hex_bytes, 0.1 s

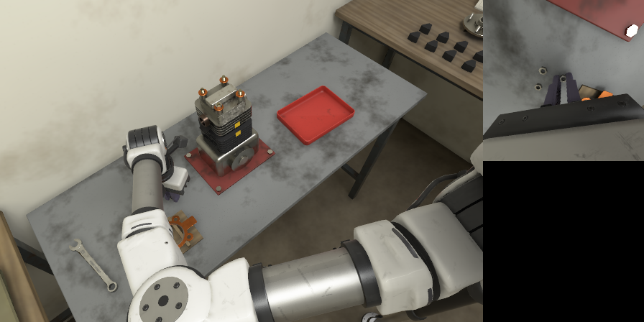R -207 721 373, -1 100 1, 96 1 -28, 12. Base. Camera 1458, -4 84 55, 100 4 0

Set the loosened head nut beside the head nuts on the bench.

802802808800800800C10800800800
